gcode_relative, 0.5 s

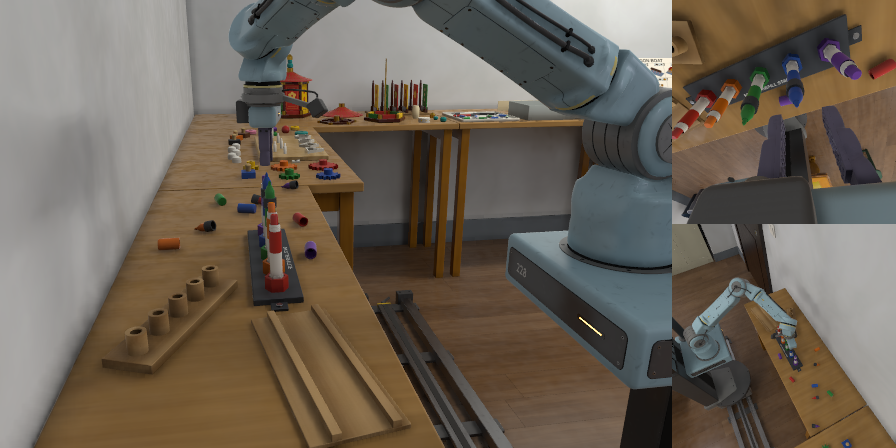R 553 -259 172, 0 0 -100, -15 -99 0, 33. Base. Camera 589 703 361, -15 -94 -30, -99 16 0

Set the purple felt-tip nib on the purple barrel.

G91 G1 X0.5 Y-0.3 Z14.8
